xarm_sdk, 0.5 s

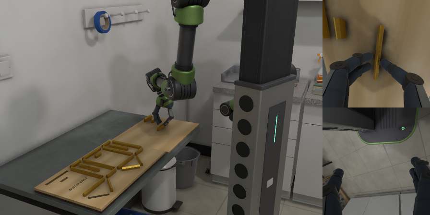R 71 -221 714, -28 0 -96, 96 0 -28, 126, tips 0 -75 146, 12 74 147, -12 74 147. L 422 41 843, 13 5 -99, -93 -34 -14, 15, tips 0 17 145, 12 -15 146, -12 -16 146. Base. Camera -803 1182 1484, 70 -64 -32, -68 -73 -1
right.set_servo_cartesian([71.3, -221.4, 714.5, -163.8, 0.1, 90.0])
right.set_gripper_position(850)
right.move_thumb(0.0, -74.9, 145.6)
right.move_index(11.5, 73.7, 146.7)
right.move_middle(-11.5, 73.7, 146.7)
left.set_servo_cartesian([421.6, 41.3, 842.8, -171.9, 0.0, -69.7])
left.set_gripper_position(101)
left.move_thumb(0.0, 16.5, 145.3)
left.move_index(11.5, -15.3, 146.2)
left.move_middle(-11.5, -15.8, 146.4)
base.move(0.0, 0.0, 0.0)

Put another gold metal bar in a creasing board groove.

right.set_servo_cartesian([71.3, -221.4, 714.3, -163.8, 0.2, 90.0])
right.move_index(11.5, 73.6, 146.8)
right.move_middle(-11.5, 73.6, 146.8)
left.set_servo_cartesian([421.9, 40.7, 830.8, -173.9, -0.3, -69.7])
left.set_gripper_position(47)
left.move_thumb(0.0, 10.1, 143.1)
left.move_index(11.5, -11.0, 144.8)
left.move_middle(-11.5, -8.7, 145.2)
base.move(0.1, 0.0, 0.0)
